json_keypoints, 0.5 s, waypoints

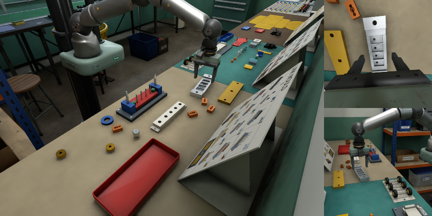R 708 172 56, 0 0 -100, -99 -14 0, 74. Camera 1042 -588 516, -48 62 -63, 79 61 0
{"arm": {"points": [708.4, 172.9, 175.9, 754.8, 179.0, 55.8, 661.3, 166.0, 56.0]}}

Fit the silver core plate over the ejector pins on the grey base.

{"arm": {"points": [708.4, 172.3, 158.7, 755.0, 178.6, 38.6, 661.5, 165.6, 38.8]}}
